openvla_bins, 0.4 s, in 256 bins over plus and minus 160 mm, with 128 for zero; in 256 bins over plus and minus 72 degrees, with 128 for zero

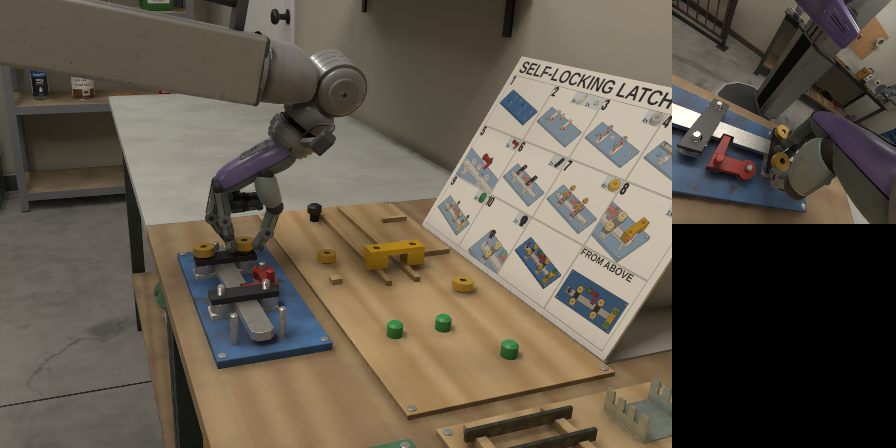R -118 21 872, -3 94 35, -100 -1 -6, 19, tips 15 30 122, 24 63 123, 7 65 123, -8 31 76, -18 31 68. Base. Camera 376, 3 -94 -35

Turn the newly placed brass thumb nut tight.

128 128 128 127 154 138 11 128 128 128 128 128 128 127 127 128 128 127 125 129 127 124 128 128 128
